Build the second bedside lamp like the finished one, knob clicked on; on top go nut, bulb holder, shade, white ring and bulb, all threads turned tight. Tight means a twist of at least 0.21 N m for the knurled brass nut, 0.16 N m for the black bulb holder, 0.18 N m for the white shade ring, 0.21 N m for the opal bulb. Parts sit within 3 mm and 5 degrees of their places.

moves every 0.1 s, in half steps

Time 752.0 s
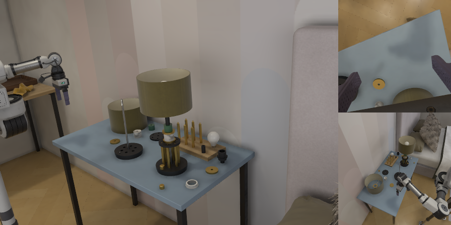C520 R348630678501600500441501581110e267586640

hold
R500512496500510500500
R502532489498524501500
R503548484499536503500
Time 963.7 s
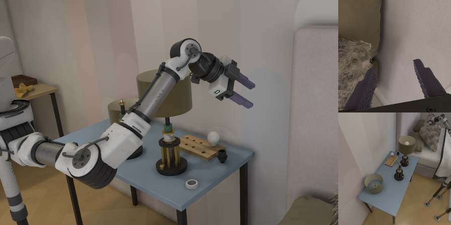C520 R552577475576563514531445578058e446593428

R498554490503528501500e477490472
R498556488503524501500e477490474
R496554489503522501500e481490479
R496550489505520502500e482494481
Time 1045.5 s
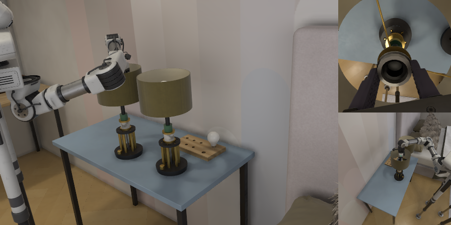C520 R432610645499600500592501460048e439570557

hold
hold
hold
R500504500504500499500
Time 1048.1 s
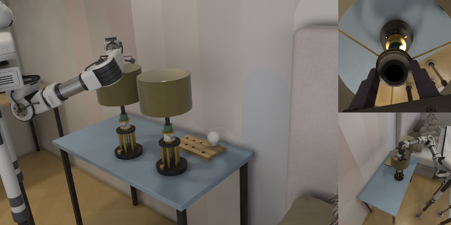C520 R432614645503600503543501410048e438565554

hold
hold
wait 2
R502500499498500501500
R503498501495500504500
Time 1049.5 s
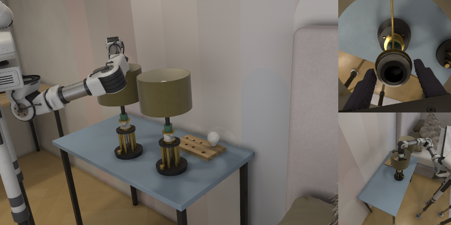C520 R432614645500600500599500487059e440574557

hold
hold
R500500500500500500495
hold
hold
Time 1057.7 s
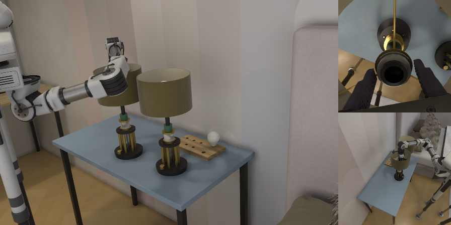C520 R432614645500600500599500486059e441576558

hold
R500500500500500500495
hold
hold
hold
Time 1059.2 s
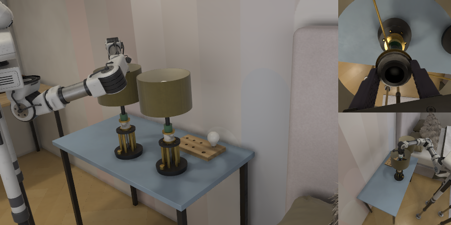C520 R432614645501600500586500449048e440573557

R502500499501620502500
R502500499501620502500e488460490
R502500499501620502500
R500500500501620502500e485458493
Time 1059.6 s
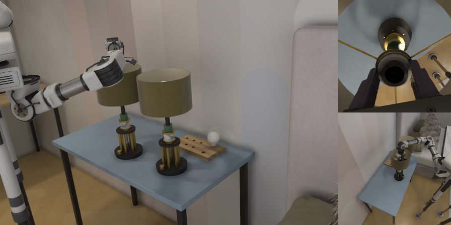C520 R432614645501600499521499402048e438566556

R500500500503620501500e493484494
R500500500502620499500
R502500499502618499500e500502496
R502500499503618501500e501504497
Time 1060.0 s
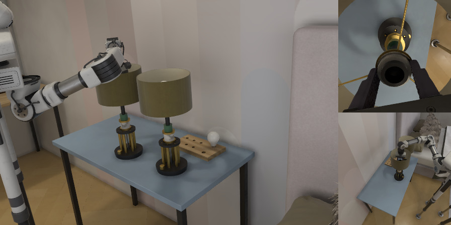C520 R432614645500600499442499418048e437563556

R502500499503618501500
R500500500502618499500e501504497
R500500500502618499500
R502500499502620499500e504512500
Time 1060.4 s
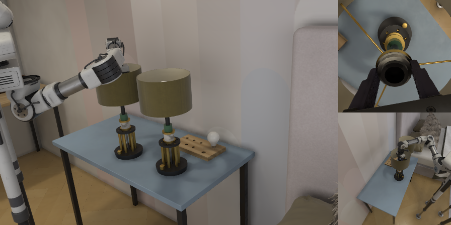C520 R432614645500600499401500487048e437563556

R502500499500620500500
R502500499500618500500e503506501
R500500500500618500500
R500500500500618500500e500500500
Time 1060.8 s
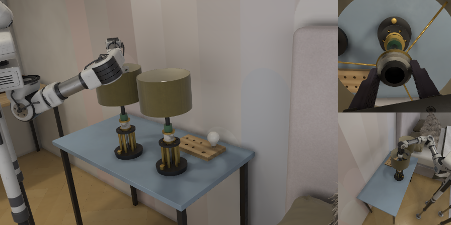C520 R432615645500600500423500564048e437563556

R500500500500620500500e502504499
R502500499502620499500
R502500499502618499500e502506499
R500500500500618500500
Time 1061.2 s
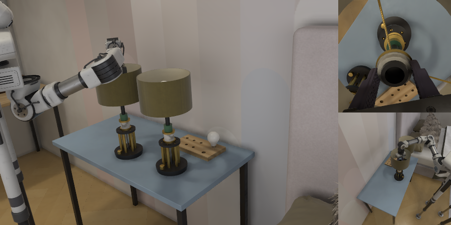C520 R432615645500600500495500600048e437563556

R500500500501618502500e502506499
R500500500502618499500e498496501
R500500500502618499500
R500500500502620499500
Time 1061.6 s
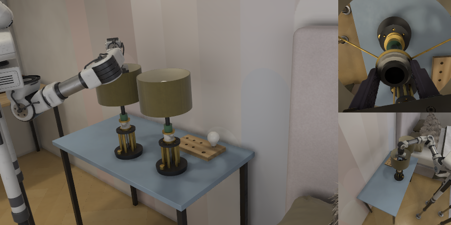C520 R432615645500600499570500572048e437563556

R500500500502596499500e485466495
R500500500502550499500
hold
hold
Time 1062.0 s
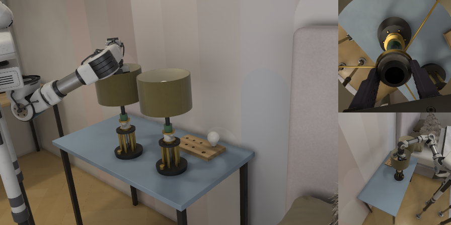C520 R432615645500600499593500536048e435558555

R500500500502500499511
hold
hold
hold
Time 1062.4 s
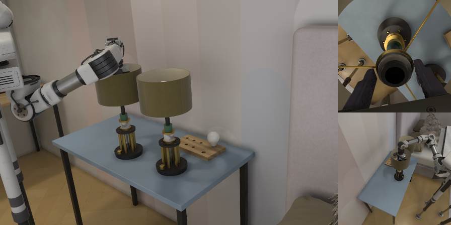C520 R432615645500600500593500536059e435558555

R502500499500492500500
R502500499500454500500
R501500502500412500500e513530506
R501500502499388498500
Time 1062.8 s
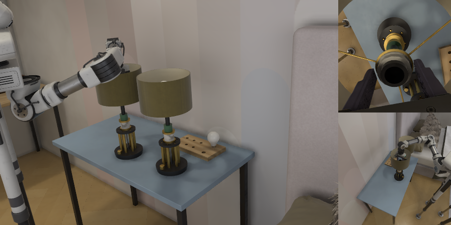C520 R432615645500600500572500569059e436562555

R500500500499382498500
R499500498500382500500e513538506
R500500500500382500500
R500500500499382498500e509530507
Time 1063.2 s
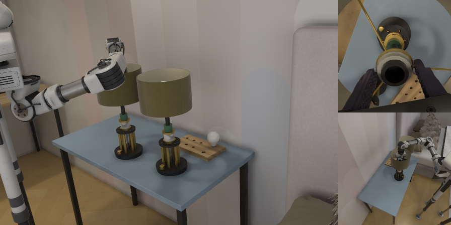C520 R432615645500600500498500600059e439570556

R500500500499382498500
R500500500497382499500e503510503
R500500500498382501500e500498500
R500500500499382498500e501500502
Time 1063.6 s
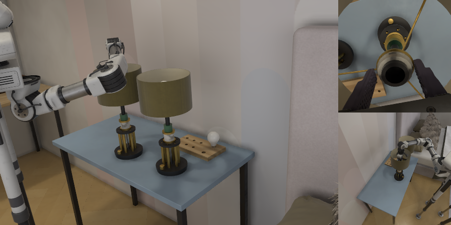C520 R432615645500600500425500567059e440573557

R500500500500382500500e499494496
R500500500499382498500e499496503
R500500500499382498500e501508504
R500500500500382500500e499498498
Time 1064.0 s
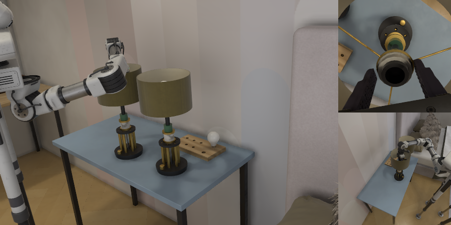C520 R432615645500600500400500491059e440573557

R500500500498382501500e499496498
R500498500499382498500e501500502
R498500501499382498500e499496503
R500502500499382498500e500500500
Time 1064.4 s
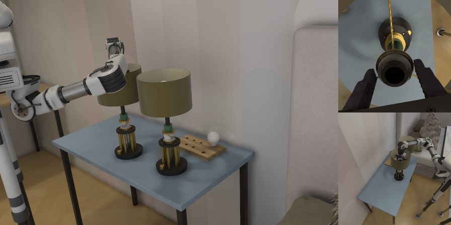C520 R432615645500600499439500421059e440573557

R502500499500382500500e501506502
R500500500500382500500e499498498
R500500500499382498500e500500500
R500500500499382498500e499496498
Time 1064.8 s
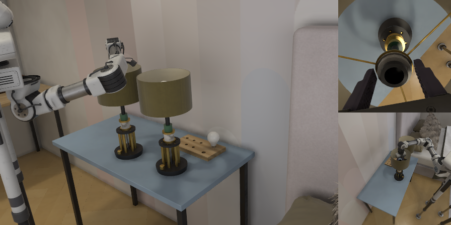C520 R432615645501600500517500401059e440573557

R500500500500382500500e498494501
R500500500500382500500
R500500500499382498500e503514503
R500500500499382498500e499498498
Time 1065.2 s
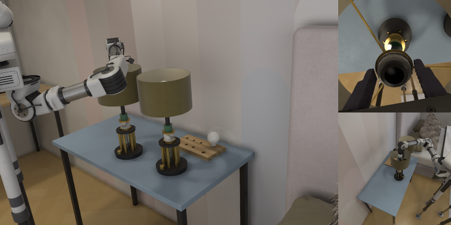C520 R432615645501600500584500445059e440574557

R500500500499390498500e498494501
R500500500500428500500
R500500500500470500500
hold
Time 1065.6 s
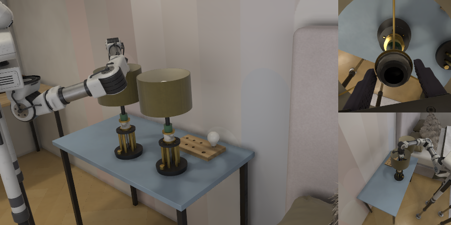C520 R432615645501600500599500485059e440574557

R500500500500500500495
hold
hold
R500500500
R500500500500500500495
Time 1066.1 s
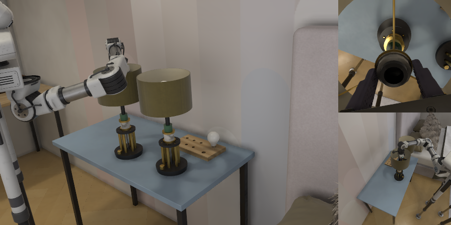C520 R432615645500600500599500484054e440574557

hold
R500500500500500500495
hold
R502500499500508500500
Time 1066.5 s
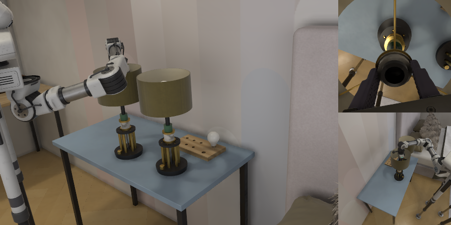C520 R432615645500600500599500485048e440574557

R502500499500546500500e496484495
R502500499500588500495
R502500499500614500500e490464495
R502500499501620502500e488462496
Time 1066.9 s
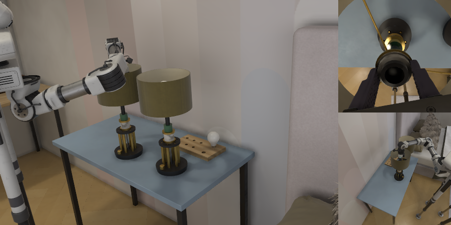C520 R432615645501600500579499439048e439570557

R500500500501618502500
R500500500501618502500e487462494
R500500500501618502500e492478497
R500500500503620501500e497494497
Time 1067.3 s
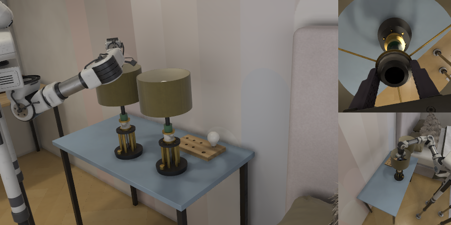C520 R432615645501600499509499400048e437563556

R500500500503618501500
R500500500503618501500e501504497
R500500500503618501500
R500500500502620499500e504510499
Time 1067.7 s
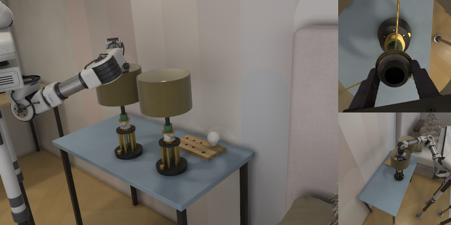C520 R432615645500600499433499426048e437563556

R500500500502620499500
R502500499502618499500e501504497
R500500500502618499500e500500496
R500500500502618499500
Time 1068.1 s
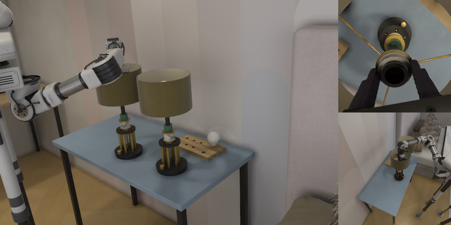C520 R432615645500600499400500499048e437564556

R500500500502618499500e501502497
R500500500502618499500
R502500499502618499500e502508499
R502500499500618500500
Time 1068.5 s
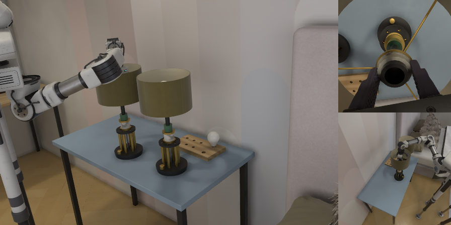C520 R432615645500600500431500573048e437563555

R500500500500620500500e502504499
R500500500500620500500e502502499
R500500500500618500500
R500500500502618499500e500502500
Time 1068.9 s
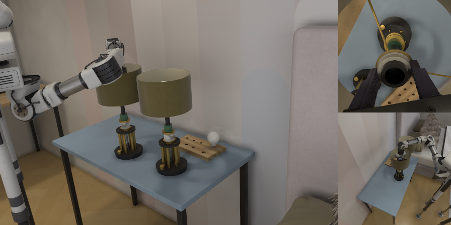C520 R432615645500600499507501600048e437563556

R500500500502618499500
R500500500503618501500
R500500500503618501500e496490495
R500500500502612499500
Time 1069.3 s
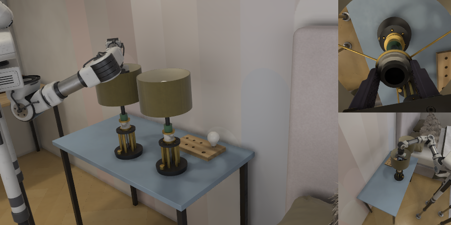C520 R432615645500600499578500563048e436562555

R502500499502574499500
hold
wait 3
R500500500502500499511
hold
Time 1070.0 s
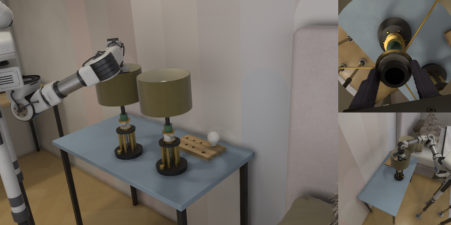C520 R432615645500600500594500535048e436560555

hold
hold
hold
hold
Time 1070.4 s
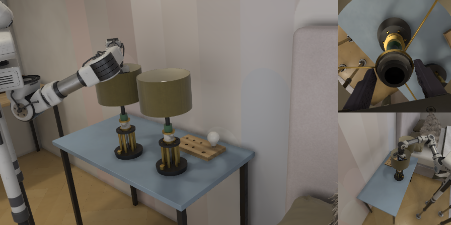C520 R432615645500600500594500535059e436560555

R500500500500494500500
R500500500499456498500
R501500502499416498500
R500500500499392498500
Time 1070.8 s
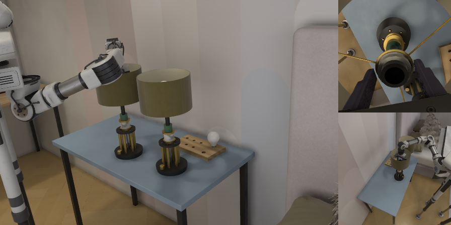C520 R432615645501600500574499567059e437564555

R500500500498388501500e513538506
R500500500498388501500
R501500502500388500500e510532509
R502500499499388498500
